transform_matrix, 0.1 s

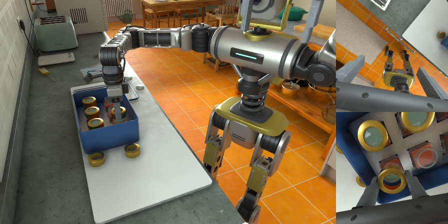R 436 -300 125, 0 0 -100, -59 -81 0, 53. L 369 163 480, 0 0 -100, 0 -100 0, 110. Base. Camera 878 343 615, -62 -56 -54, -67 74 -1
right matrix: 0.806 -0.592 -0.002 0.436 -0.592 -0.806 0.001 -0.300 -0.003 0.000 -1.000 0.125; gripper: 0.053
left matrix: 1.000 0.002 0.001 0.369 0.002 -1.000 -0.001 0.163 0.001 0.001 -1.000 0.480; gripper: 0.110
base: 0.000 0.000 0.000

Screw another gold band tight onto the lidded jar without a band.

right matrix: 0.805 -0.593 -0.001 0.436 -0.593 -0.805 0.001 -0.300 -0.002 -0.001 -1.000 0.111; gripper: 0.043
